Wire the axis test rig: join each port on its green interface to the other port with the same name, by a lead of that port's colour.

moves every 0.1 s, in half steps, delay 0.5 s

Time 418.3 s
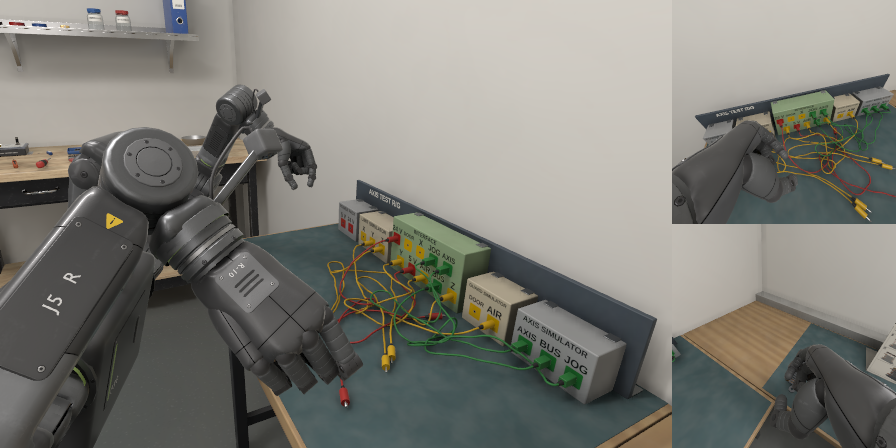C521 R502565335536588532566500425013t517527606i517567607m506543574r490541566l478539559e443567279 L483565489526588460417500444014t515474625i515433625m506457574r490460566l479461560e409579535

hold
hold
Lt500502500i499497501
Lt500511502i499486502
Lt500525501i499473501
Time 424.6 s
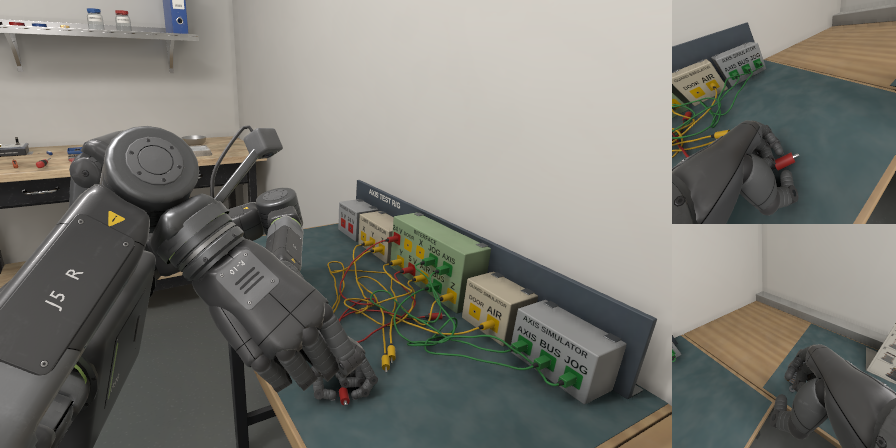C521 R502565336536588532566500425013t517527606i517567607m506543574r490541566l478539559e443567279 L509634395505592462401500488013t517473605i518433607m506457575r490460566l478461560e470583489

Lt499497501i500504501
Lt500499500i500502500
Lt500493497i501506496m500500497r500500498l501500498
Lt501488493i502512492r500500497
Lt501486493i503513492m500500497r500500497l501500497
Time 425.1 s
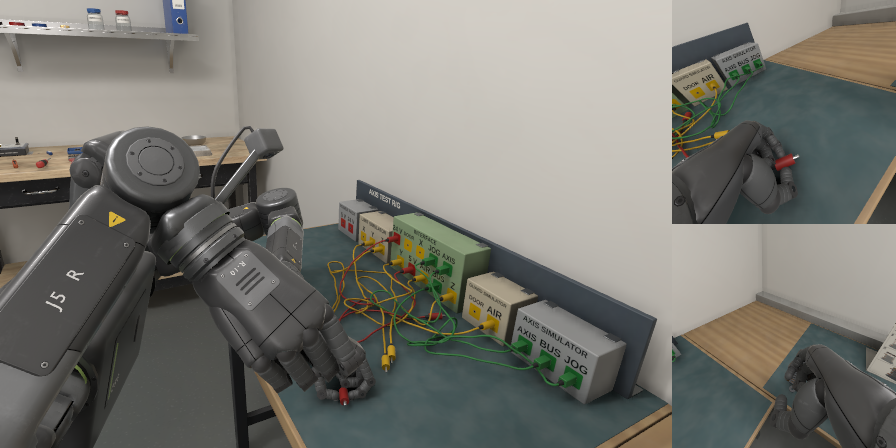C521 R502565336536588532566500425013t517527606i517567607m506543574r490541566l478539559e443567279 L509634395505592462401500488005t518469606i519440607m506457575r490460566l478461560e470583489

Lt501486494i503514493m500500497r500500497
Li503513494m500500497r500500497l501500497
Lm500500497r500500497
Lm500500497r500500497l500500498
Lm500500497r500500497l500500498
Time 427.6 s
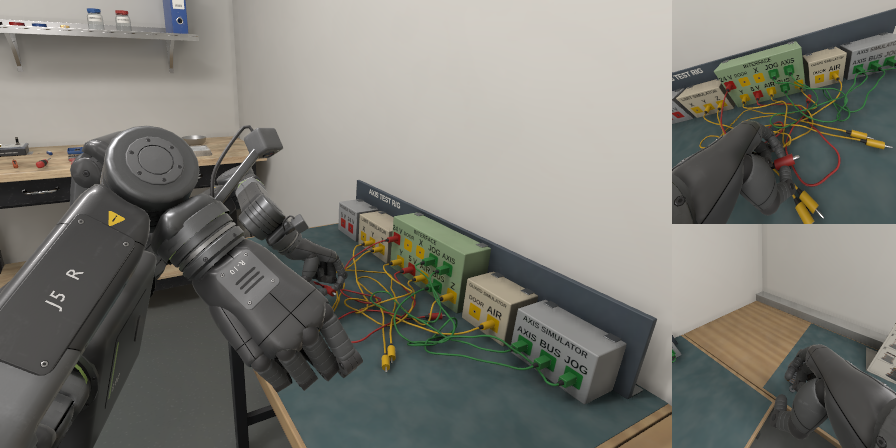C521 R502565336536588532566500425013t517527606i517567607m506543574r490541566l478539559e443567279 L500617456525593472426500433002t518466605i519442607m506455562r490457556l478458551e439578523

L479504635502450501500
L479502635502450501500e448524515
L480502634500450500500e453518512
L480502634500452500500
L479502638502452501500t503488494i501512494
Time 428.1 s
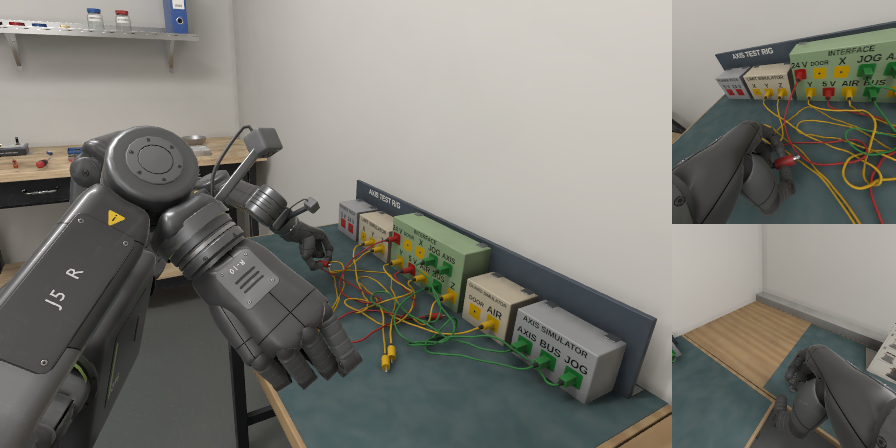C521 R502565336536588532566500425013t517527606i517567607m506543574r490541566l478539559e443567279 L496618490534593484460499408002t518466606i520442607m506455562r490457556l478458551e421585534

L479502635502456501500t503487493i501513493
L481502629502460501500t503486493i500514492
L482500618501464498500i499514491
L484500606501468498500i503513492
L488500594503474500500
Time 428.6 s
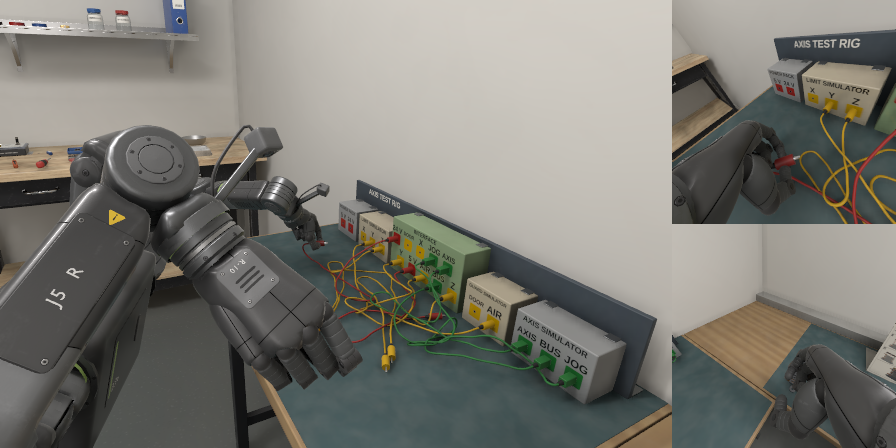C521 R502565336536588532566500425013t517527606i517567607m506543574r490541566l478539559e443567279 L491619524537593499500499400002t518466606i520442607m506455562r490457556l478458551e408591538

L491502584502478501500t500488494i502511494
L498504574502482501500t500493496i502507496e510494500
L506506565500486500500t500495497i501505497e516492499
L520510546501488498500e527486498
L536516525501488498500t499495498i501506497
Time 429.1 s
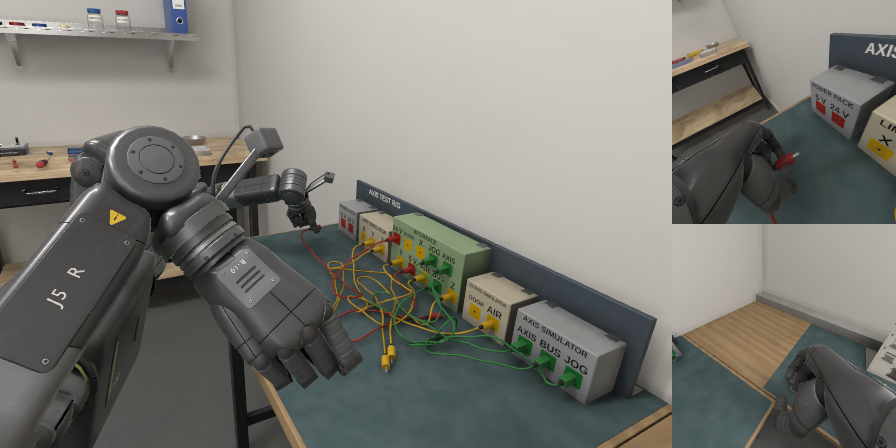C521 R502565336536588532566500425013t517527606i517567607m506543574r490541566l478539559e443567279 L487620554535593510531499405002t520466606i518442607m506455562r490457556l478458551e403595539

L553518503501488498500i501507497
L563522490500488500500
L563520483502490501500
L554516486
L536510490
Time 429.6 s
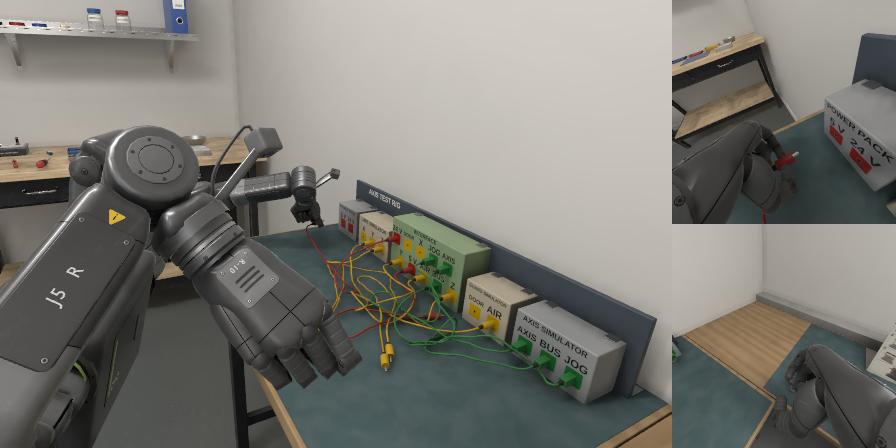C521 R502565336536588532566500425013t517527606i517567607m506543574r490541566l478539559e443567279 L489623570533593515544499410003t520466605i518441608m506455562r490457556l478458551e406594538

L516502495
hold
hold
hold
hold
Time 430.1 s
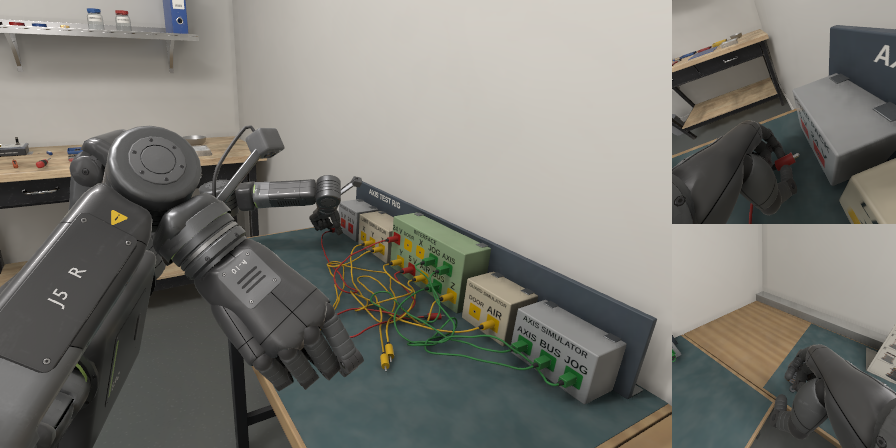C521 R502565336536588532566500425013t517527606i517567607m506543574r490541566l478539559e443567279 L502628569531593518550500414003t519466606i518441608m506455562r490457556l478458551e421591535

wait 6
L498496496
hold
hold
hold
L512494501499500502500t499495498i502507495e516486492
L524492506496500505500e532482484
L526490505e535486484
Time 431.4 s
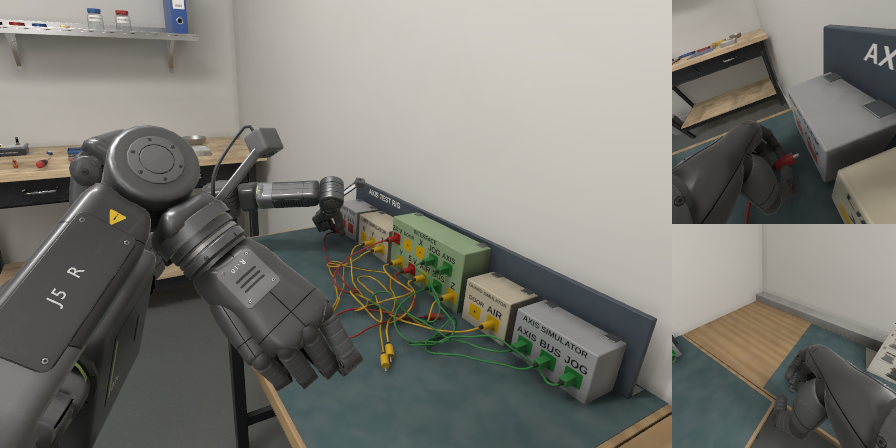C521 R502565336536588532566500425013t517527606i517567607m506543574r490541566l478539559e443567279 L505628568531593518550500414003t519466606i518441608m506455562r490457556l478458551e424591534

L516494505e523496490
L511496506e515502494
L511496506
L508498503
Lt501494497i501508496
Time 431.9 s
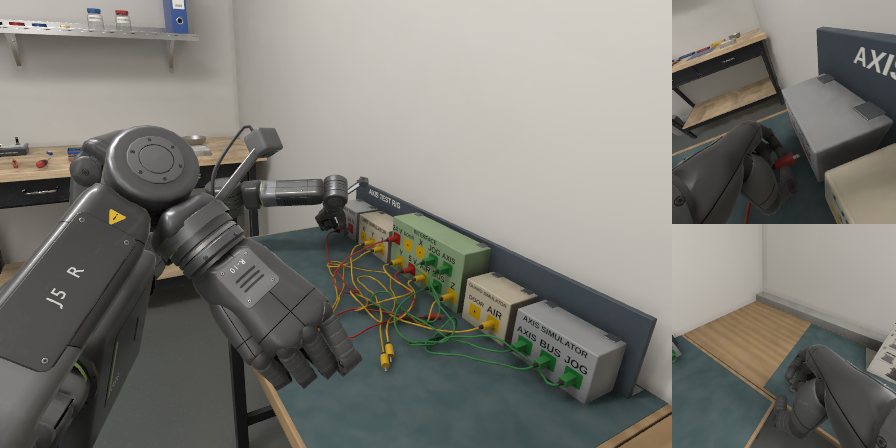C521 R502565336536588532566500425013t517527606i517567607m506543574r490541566l478539559e443567279 L508628568530594517550499414003t519466606i519442607m506455562r490457556l478458551e426589533

Lt502493497i501509496
Lt502491496i501510495
Lt502490495i502512494
Lt503488494i503513493
Lt503487493i502514492
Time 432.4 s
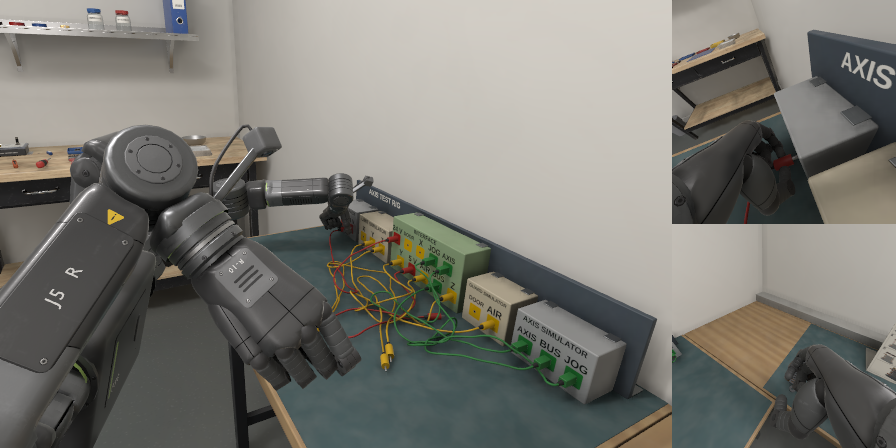C521 R502565336536588532566500425013t517527606i517567607m506543574r490541566l478539559e443567279 L510627570529594516551499414003t517466606i519442607m506455562r490457556l478458551e430589531

Lt503487494
L502496501
hold
hold
hold
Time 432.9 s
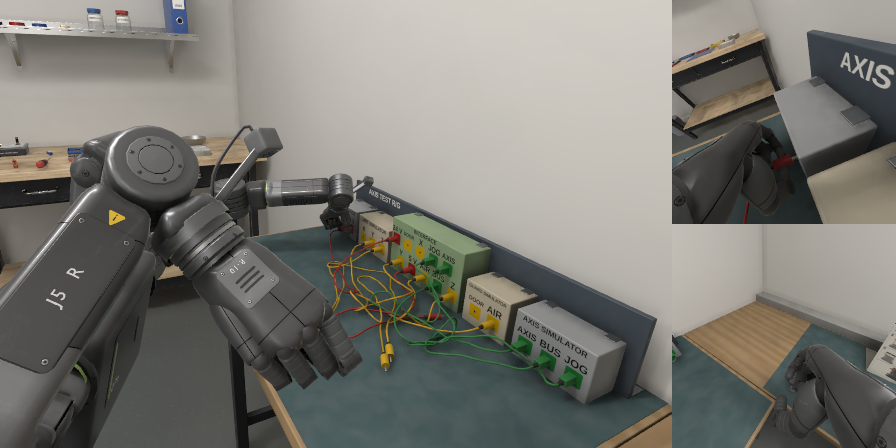C521 R502565336536588532566500425013t517527606i517567607m506543574r490541566l478539559e443567279 L510627570529594517550499414002t517466605i519442607m506455562r490457556l478458551e430589531

L496496495
L489496491
L481496488
L479498489t503492496i499511494
L483496492t503496499i498507497
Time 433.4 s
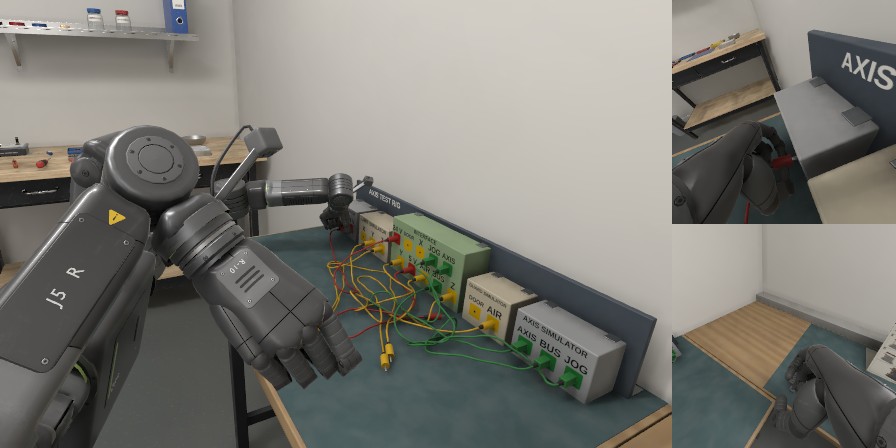C521 R502565336536588532566500425013t517527606i517567607m506543574r490541566l478539559e443567279 L510627570529594517551499414002t516465605i521442607m506455562r490457556l478458551e430589531

L491498495
Li501507496
hold
hold
hold
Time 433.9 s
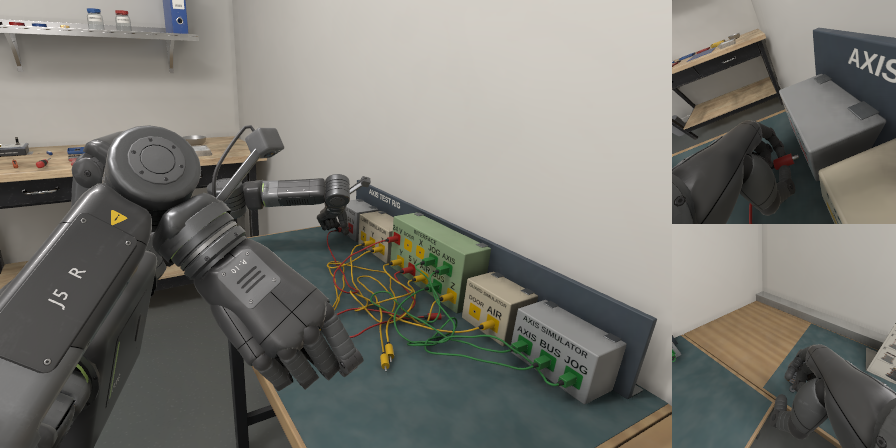C521 R502565336536588532566500425013t517527606i517567607m506543574r490541566l478539559e443567279 L507627568529594517550500414002t518465605i518442607m506455562r490457556l478458551e427589532

hold
L504494501497500508500
L512492504495502514500
L515492504
L512496504499500504500
L509496505
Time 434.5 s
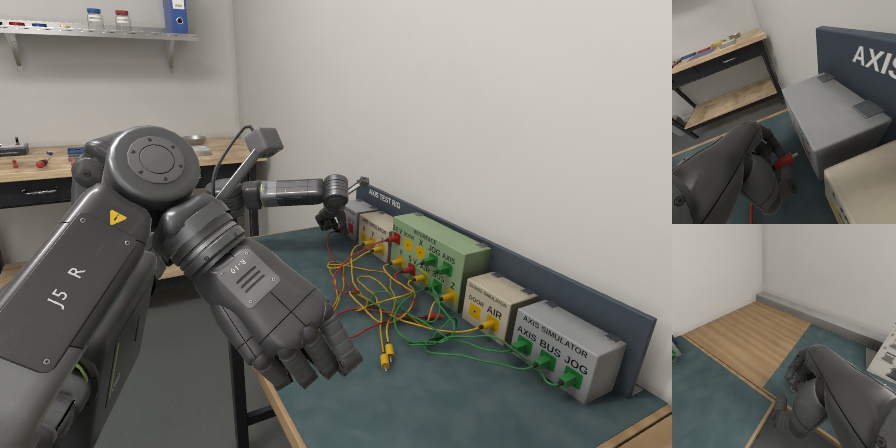C521 R502565336536588532566500425013t517527606i517567607m506543574r490541566l478539559e443567279 L507628568529594517550499414003t520467606i518442608m506455562r490457556l478458551e427589533

L511496506
hold
Lt500494497
L504498501t501492496i502509495
Lt501491495i502510494
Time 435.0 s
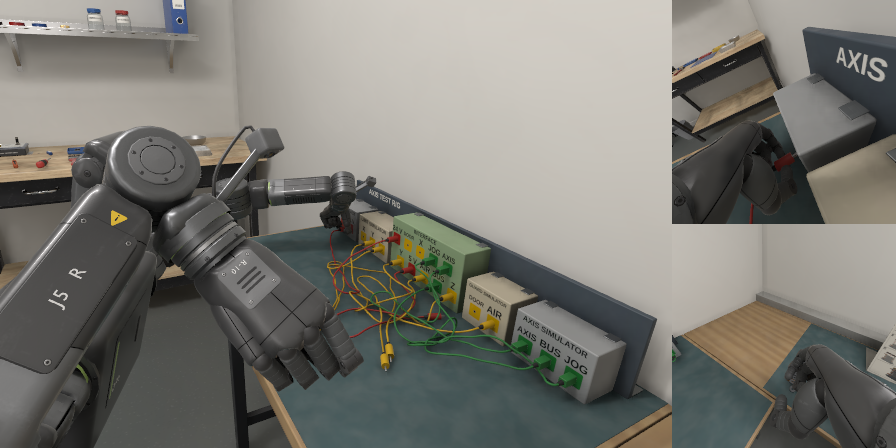C521 R502565336536588532566500425013t517527606i517567607m506543574r490541566l478539559e443567279 L509627569523596514550501413003t520467606i518442608m506455562r490457556l478458551e432588530

Lt501489495i502511494
Lt502488495i503513493
Lt502487494i503514492
hold
hold
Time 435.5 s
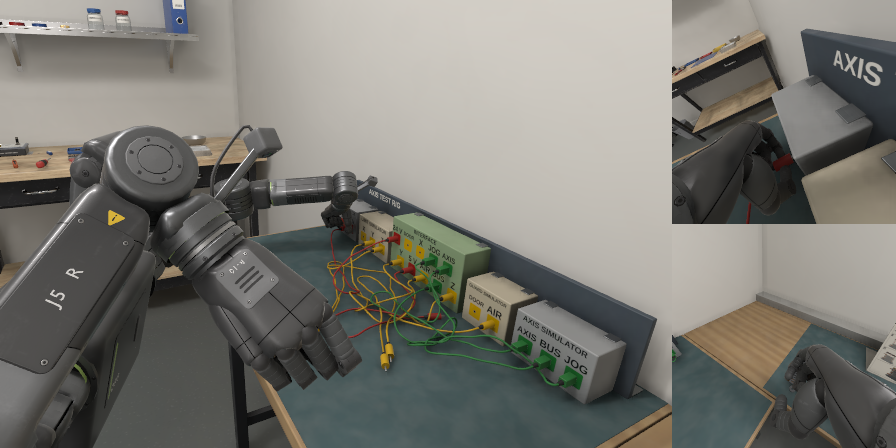C521 R502565336536588532566500425013t517527606i517567607m506543574r490541566l478539559e443567279 L510627569523596514550501414003t518466606i518442607m506455562r490457556l478458551e433588529

L495496496
L489496491
L481496488
L479496489t501491496i502510495
L483496492t500496498i501506497
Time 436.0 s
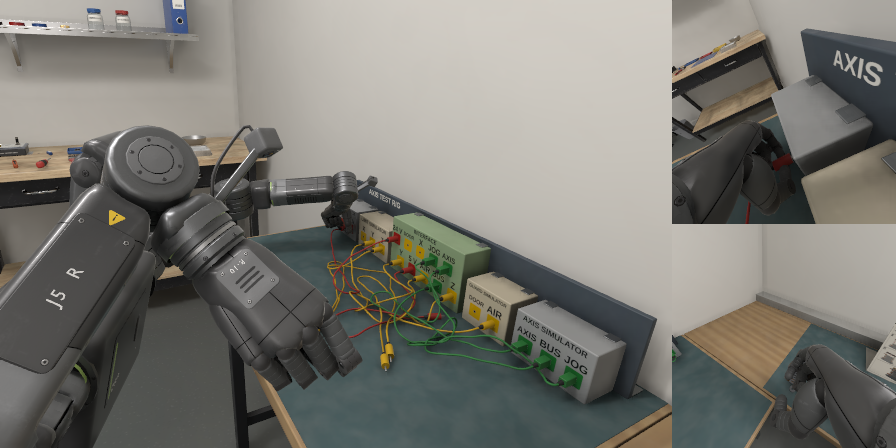C521 R502565336536588532566500425013t517527606i517567607m506543574r490541566l478539559e443567279 L510627569523596514550501414002t518466605i518442607m506455562r490457556l478458551e434588529

L491496495
hold
L498498499
hold
hold
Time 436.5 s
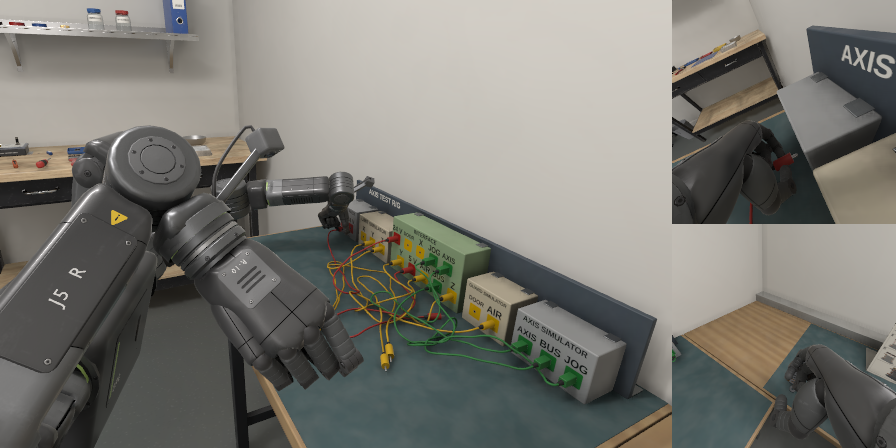C521 R502565336536588532566500425013t517527606i517567607m506543574r490541566l478539559e443567279 L507627567524596514550501413003t519466606i518442607m506455562r490457556l478458551e430589531

hold
L504502505501500498500
L510506510501500496500
L513506510
L512500507
L511496506
L511496506
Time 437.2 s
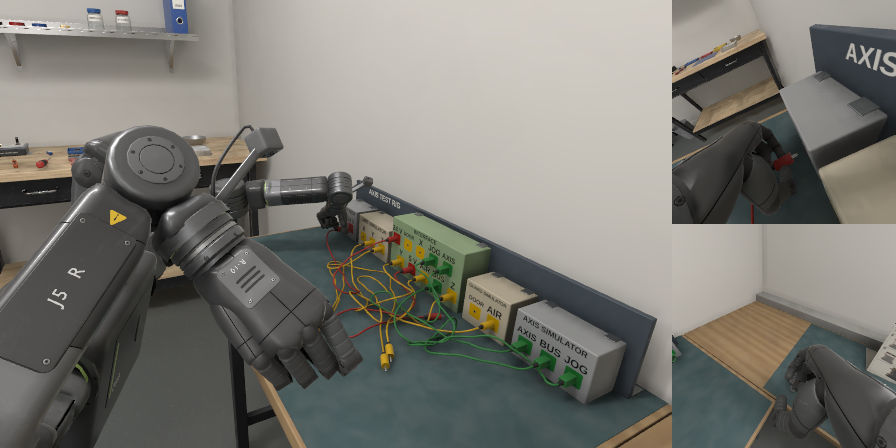C521 R502565336536588532566500425013t517527606i517567607m506543574r490541566l478539559e443567279 L507627567523596514550501413003t519466606i518442608m506455562r490457556l478458551e429589531

Lt500494498i502508496
L504498501
Lt501493497i502509495
Lt501491496i501511494
Lt502490495i502512493
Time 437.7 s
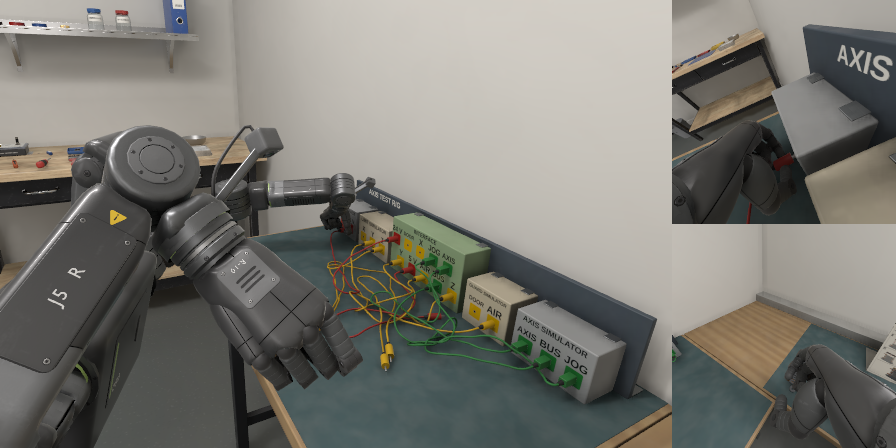C521 R502565336536588532566500425013t517527606i517567607m506543574r490541566l478539559e443567279 L509628569525596514550500413003t519466606i518442608m506455562r490457556l478458551e432589530

Lt502488494i503513492
Lt502487494i503514491
hold
hold
L494496495e496494502
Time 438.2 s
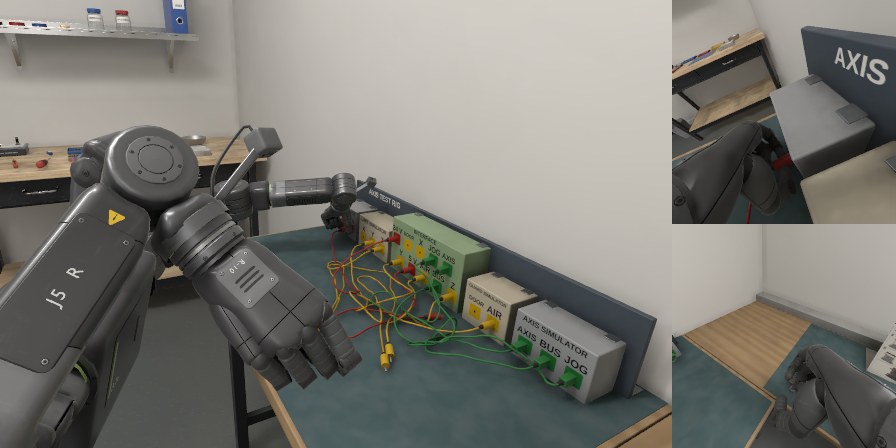C521 R502565336536588532566500425013t517527606i517567607m506543574r490541566l478539559e443567279 L510628570525596514550500414003t518466606i518442607m506455562r490457556l478458551e433589530

L489496491e486494505
L483498489e482494507
L481496488t500491496i502510494e484502508
L485496493t500496499i501506497e486498505
Le496502502
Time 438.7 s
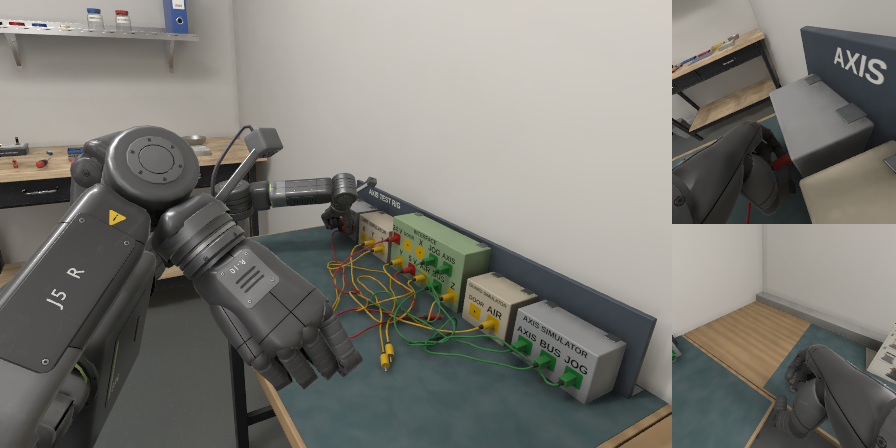C521 R502565336536588532566500425013t517527606i517567607m506543574r490541566l478539559e443567279 L510628570525596515550500414002t518466605i518442607m506455562r490457556l478458551e433589530

hold
Lt500495498
hold
L497496498
hold
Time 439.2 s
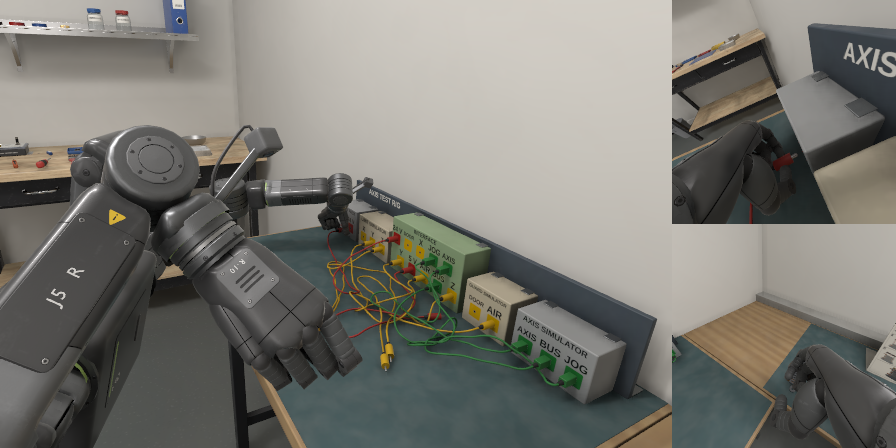C521 R502565336536588532566500425013t517527606i517567607m506543574r490541566l478539559e443567279 L507628568525596515550500413003t518466606i518442607m506455562r490457556l478458551e429589531

hold
hold
L503498502501500498500
L506498505502500497500
L511498506502500497500
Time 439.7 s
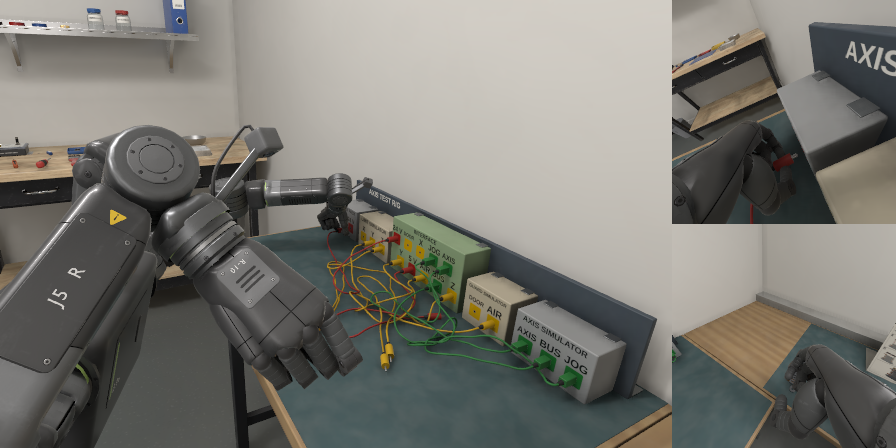C521 R502565336536588532566500425013t517527606i517567607m506543574r490541566l478539559e443568279 L507628568525596514550500413003t518467606i518442607m506455562r490457556l478458551e429589531

L511498506
L511498506
L511498506
hold
Lt501493497i501508496
Lt502491496i502510495
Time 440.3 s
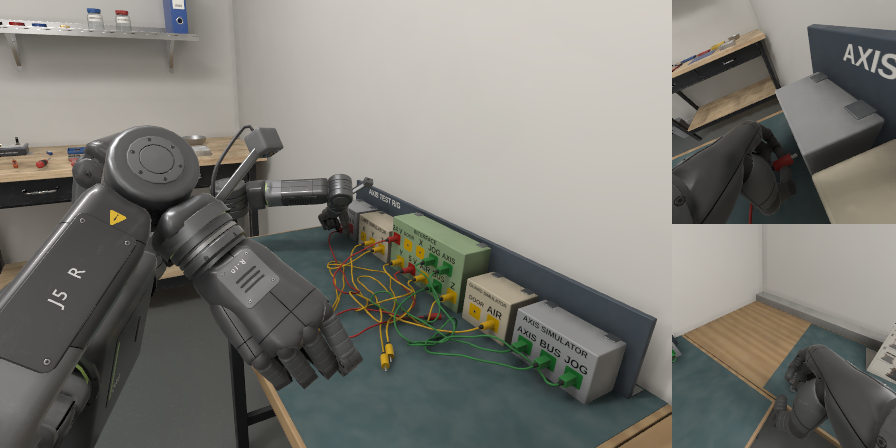C521 R502565336536588532566500425013t517527606i517567607m506543574r490541566l478539559e443568279 L508628569526595515550500413003t518467606i518442607m506455562r490457556l478458551e430589531

Lt502490495i502511494
Lt502488494i502512493
Lt503487493i503513492
Lt502487493i503514492
hold
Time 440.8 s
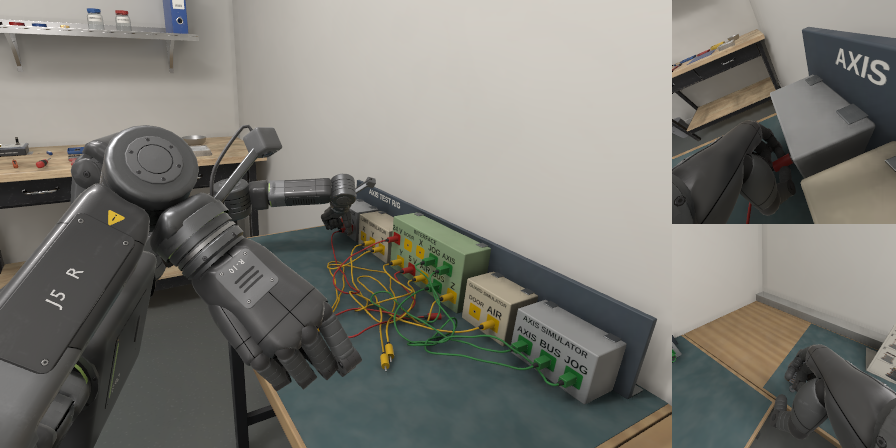C521 R502565336536588532566500425013t517527606i517567607m506543574r490541566l478539559e443568279 L510628570527595516550500414003t517466606i518442607m506455562r490457556l478458551e432589530

Lt502487494
hold
hold
L506496502500498500500t503481489i504519487m500500501
L511496506500496500500t504478487i505521485
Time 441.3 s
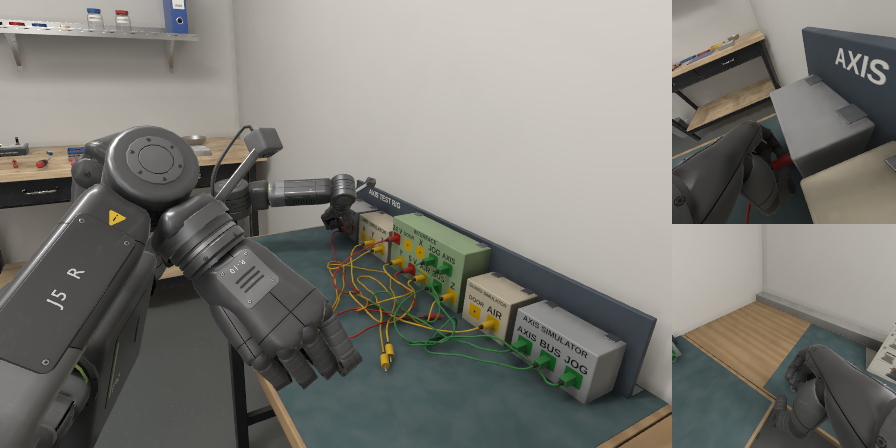C521 R502565336536588532566500425013t517527606i517567607m506543574r490541566l478539559e443568279 L510628570527595516550500414002t518465605i518442607m506455562r490457556l478458551e432589530

L514496505t504477486i505523484
L516496505
L519496505t506478488
L520498503
L519498502t506479488m500500499
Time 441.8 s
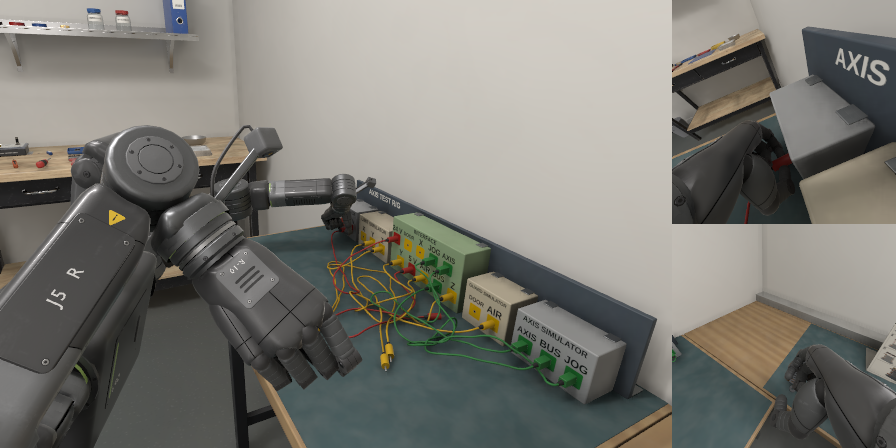C521 R502565336536588532566500425013t517527606i517567607m506543574r490541566l478539559e443568279 L511628571526595516551500414002t517465605i519442607m506455563r490457556l478458551e432589530

hold
hold
hold
hold
hold
